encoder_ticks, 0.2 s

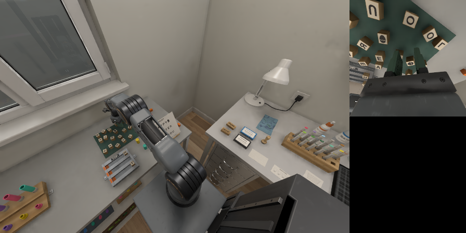R joints -2 60 65 3 55 -39, 649 25 62, 2 4 -100, 63 -78 -2, 30. Torso joints 477. Base. Camera -3 113 742, 48 -45 -75, -69 -73 0
2029,2725,2782,2080,2675,1609,30,477,0,0,2048

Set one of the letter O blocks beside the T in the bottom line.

2044,2837,2580,2080,2760,1402,30,477,0,0,2048
